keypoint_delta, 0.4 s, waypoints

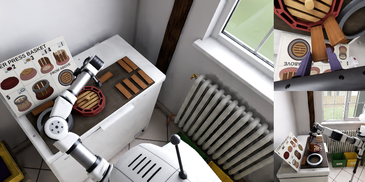R -227 1003 726, -54 84 7, -19 -4 -98, 37. Base. Camera 1167, 9 82 57, 99 -11 0

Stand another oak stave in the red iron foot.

R500522496498499493502501515 B500500500
